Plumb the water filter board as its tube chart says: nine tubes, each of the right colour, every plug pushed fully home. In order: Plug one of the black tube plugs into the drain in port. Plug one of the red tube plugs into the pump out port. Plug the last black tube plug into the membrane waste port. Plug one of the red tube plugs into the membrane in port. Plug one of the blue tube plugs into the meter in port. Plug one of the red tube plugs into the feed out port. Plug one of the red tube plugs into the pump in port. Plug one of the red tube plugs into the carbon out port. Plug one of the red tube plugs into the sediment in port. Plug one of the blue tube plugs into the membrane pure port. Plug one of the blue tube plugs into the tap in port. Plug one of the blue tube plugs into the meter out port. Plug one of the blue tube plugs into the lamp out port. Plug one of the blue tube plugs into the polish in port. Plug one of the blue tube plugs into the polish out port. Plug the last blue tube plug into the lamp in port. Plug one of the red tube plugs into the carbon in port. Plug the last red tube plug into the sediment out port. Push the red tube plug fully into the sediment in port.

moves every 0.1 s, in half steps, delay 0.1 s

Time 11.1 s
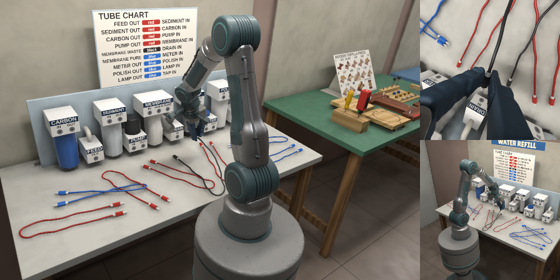C529 R491669557514594531423530444012e519541475

R455582578
R449564582
R453540573
R464520553
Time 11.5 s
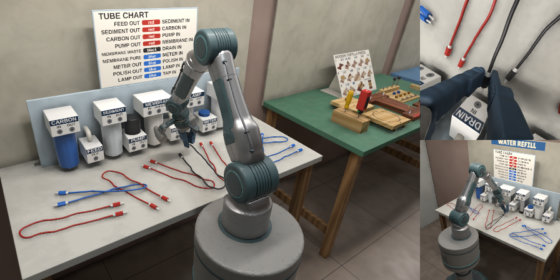C529 R482685572516593532425533443012e506553494

R481504528
R494498510
hold
hold
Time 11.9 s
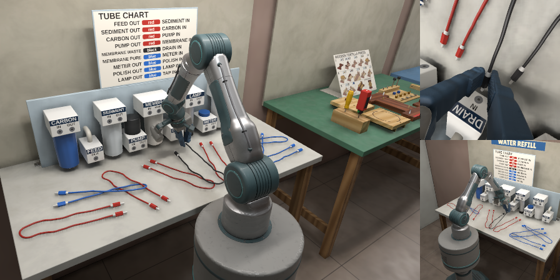C529 R478687577515593533425533443012e503558500

hold
hold
R490496511
R483496523502502499500
R482496526
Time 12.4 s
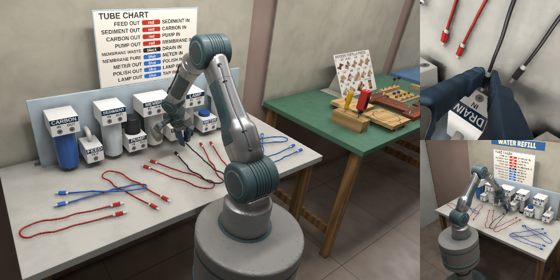C529 R477686579515593533425533443012e503558500

R486496518
R491496513501500502500
R492496510
R493496512
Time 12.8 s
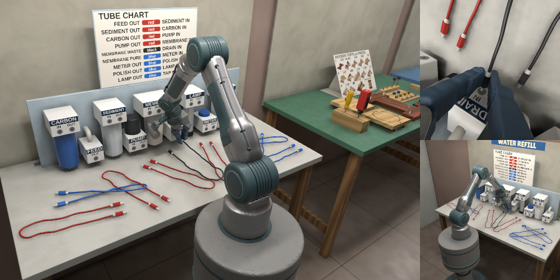C529 R474686583516593533424533444012e501561502

R492496510
R492494515
R490494517
R489494520
